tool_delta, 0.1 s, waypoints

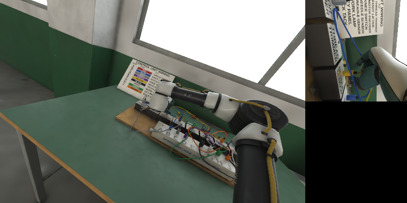R 205 277 556, 72 62 30, -14 -30 94, 9, tips 12 30 124, 15 66 126, 6 43 72, -10 41 64, -21 39 57. Base. Head -52 10. Camera 372, 14 41 90, 94 -33 0

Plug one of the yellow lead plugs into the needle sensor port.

R498500486501500499507t503495500i500502499m500501502r500499502l500500502 B501500500 E504504
